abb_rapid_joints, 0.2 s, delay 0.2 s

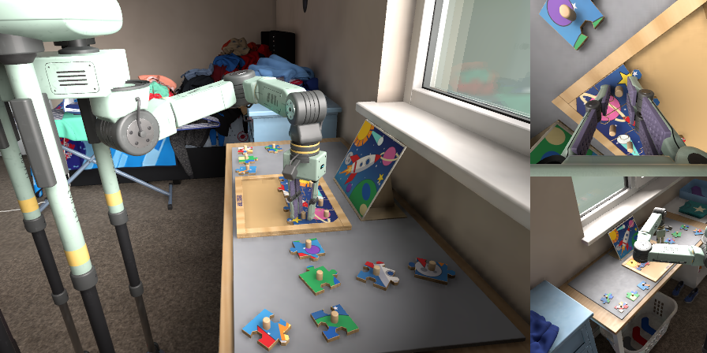R joints -44 97 85 120 81 91 51, 628 -120 43, 0 0 -100, -79 61 0, 25. Torso joints 553. Base. Camera 472 -826 452, 9 91 -41, 99 -11 -3
MoveAbsJ [-43.8,97.2,85.0,119.7,81.4,90.6,51.2], vmax, fine, tool0;
g_MoveTo 24.7;
Set_torso [552.6];
Set_base [0.0,0.0,0.0];

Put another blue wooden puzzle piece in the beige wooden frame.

MoveAbsJ [-41.0,99.2,82.6,115.8,78.8,92.5,52.8], vmax, fine, tool0;
g_MoveTo 26.2;
Set_base [0.1,0.1,0.0];
